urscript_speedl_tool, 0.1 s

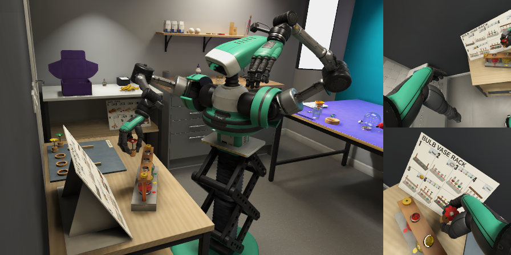R -202 475 1090, 11 98 -16, -84 0 -54, 18, tips 15 29 124, 23 62 125, 6 62 125, -10 43 56, -22 41 51. L 230 171 1004, 0 100 0, 64 0 77, 96, tips 15 12 123, 21 -106 124, 4 -106 125, -13 -107 122, -28 -104 102. Base. Camera 656, 2 32 95, 100 -5 0

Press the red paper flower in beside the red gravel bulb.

speedl(in_tool([0.192, -0.032, -0.003, 0.12, -0.01, -0.51]), a=5) # right
rq_move(246) # right
set_thumb([-0.010, 0.014, -0.010]) # right
set_index([0.000, 0.000, 0.000]) # right
set_middle([0.000, 0.000, 0.000]) # right
set_ring([0.000, 0.000, 0.000]) # right
set_little([0.000, 0.000, 0.000]) # right
speedl(in_tool([0.000, 0.000, 0.000, 0.00, 0.00, 0.00]), a=5) # left
rq_move(0) # left
set_thumb([0.000, 0.000, 0.000]) # left
set_index([0.000, 0.000, 0.000]) # left
set_middle([0.000, 0.000, 0.000]) # left
set_ring([0.000, 0.000, 0.000]) # left
set_little([0.000, 0.000, 0.000]) # left
set_base([0.000, 0.000, 0.00])
